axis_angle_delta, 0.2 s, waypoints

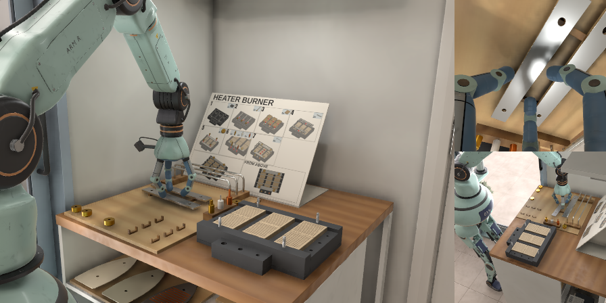R 514 183 39, 0 1 -100, 100 -6 0, 46, tips 0 -30 146, 27 15 146, -27 15 147. Base. Camera -246 -577 405, 77 59 -24, 61 -79 2

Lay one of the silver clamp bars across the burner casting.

position: 0.0 0.0 -1.4; rotation: -0.34 -0.53 -0.77 0.5; gripper: 4.6; thumb: 0.0 0.0 0.0; index: 0.0 0.0 0.0; middle: -0.1 0.0 0.0
base: 0.0 0.0 0.0
